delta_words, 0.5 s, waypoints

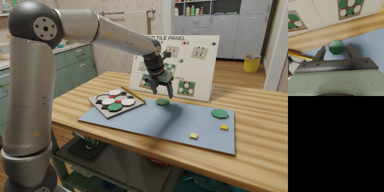R 59 352 711, 21 94 28, 81 0 -58, 70. Camera 411, -3 45 89, 100 7 0

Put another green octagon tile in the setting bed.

R down 26 away 1 tipaway 0
